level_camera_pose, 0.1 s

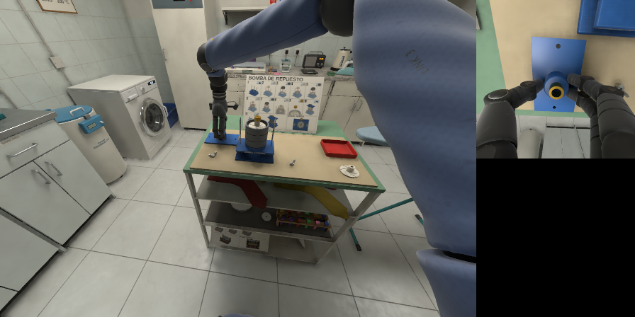R -84 414 717, 0 100 -1, -14 -1 -99, 42, tips 0 -33 176, 15 31 178, -15 31 178. Base. Camera 464, 0 63 78, 100 0 0
R479603429500600499486499401042t500500500i500500500m500500500 B500500500

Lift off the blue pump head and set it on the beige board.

R479598429500600500485500401047t500498500i500503500m500503500
